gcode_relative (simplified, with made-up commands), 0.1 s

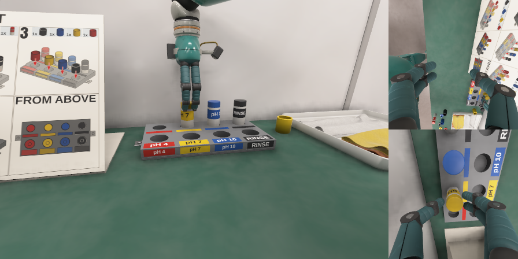R 641 -99 904, -6 1 -100, -100 1 6, 34, tips 0 -25 146, 12 24 147, -12 27 146. L 370 249 1152, 0 1 -100, 100 -1 0, 64, tips 0 41 145, 12 -40 147, -12 -40 147. Base. Head -12 20. Camera 193 -19 999, 92 -20 -34, -21 -98 0

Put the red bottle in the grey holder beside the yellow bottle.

T1 G91 G1 X0.0 Y0.0 Z7.3 A0.0 B0.0 C0.0 S45.6
T2 G91 G1 X0.0 Y0.0 Z0.0 A0.0 B0.0 C0.0 S64.9
